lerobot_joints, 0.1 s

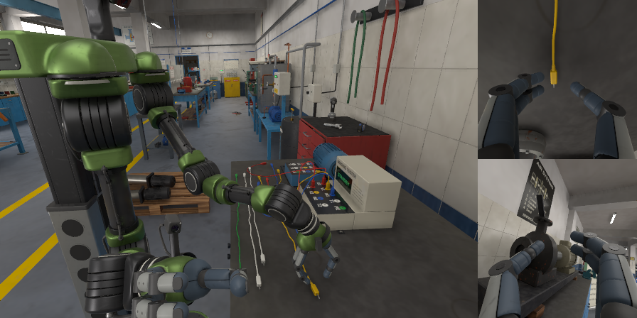R joints 69 -8 136 79 -49 0, 339 -612 1339, 43 -69 58, -90 -35 26, 40, tips 0 -29 145, 12 28 147, -12 28 146. L joints -48 42 60 -31 -68 -126, 586 -273 993, 9 -11 -99, 100 1 9, 40, tips 0 29 145, 12 -28 147, -12 -28 147. Torso joints 682. Base. Camera 364 -784 1531, 4 94 -35, 100 -5 -3
{"right_j1.pos": 69.5, "right_j2.pos": -8.3, "right_j3.pos": 136.4, "right_j4.pos": 78.6, "right_j5.pos": -49.4, "right_j6.pos": 0.0, "right_grip.pos": 32, "right_thumb_x.pos": 0.0, "right_thumb_y.pos": -29.4, "right_thumb_z.pos": 145.1, "right_index_x.pos": 11.5, "right_index_y.pos": 28.2, "right_index_z.pos": 146.7, "right_middle_x.pos": -11.5, "right_middle_y.pos": 28.0, "right_middle_z.pos": 146.3, "left_j1.pos": -48.5, "left_j2.pos": 42.3, "left_j3.pos": 60.1, "left_j4.pos": -31.0, "left_j5.pos": -68.3, "left_j6.pos": -126.2, "left_grip.pos": 32, "left_thumb_x.pos": 0.0, "left_thumb_y.pos": 29.4, "left_thumb_z.pos": 145.2, "left_index_x.pos": 11.5, "left_index_y.pos": -28.1, "left_index_z.pos": 146.7, "left_middle_x.pos": -11.5, "left_middle_y.pos": -27.9, "left_middle_z.pos": 146.5, "t1.pos": 681.8, "forward.pos": 0.0, "left.pos": 0.0, "turn_left.pos": 0.0}

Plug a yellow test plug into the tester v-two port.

{"right_j1.pos": 69.6, "right_j2.pos": -8.4, "right_j3.pos": 136.5, "right_j4.pos": 78.7, "right_j5.pos": -49.5, "right_j6.pos": -0.1, "right_grip.pos": 32, "right_thumb_x.pos": 0.0, "right_thumb_y.pos": -29.3, "right_thumb_z.pos": 145.1, "right_index_x.pos": 11.5, "right_index_y.pos": 29.0, "right_index_z.pos": 146.7, "right_middle_x.pos": -11.5, "right_middle_y.pos": 27.9, "right_middle_z.pos": 146.4, "left_j1.pos": -47.9, "left_j2.pos": 46.7, "left_j3.pos": 51.4, "left_j4.pos": -28.4, "left_j5.pos": -69.6, "left_j6.pos": -125.7, "left_grip.pos": 32, "left_thumb_x.pos": 0.0, "left_thumb_y.pos": 29.4, "left_thumb_z.pos": 145.2, "left_index_x.pos": 11.5, "left_index_y.pos": -28.0, "left_index_z.pos": 146.7, "left_middle_x.pos": -11.5, "left_middle_y.pos": -27.8, "left_middle_z.pos": 146.6, "t1.pos": 681.8, "forward.pos": 0.0, "left.pos": 0.1, "turn_left.pos": 0.0}
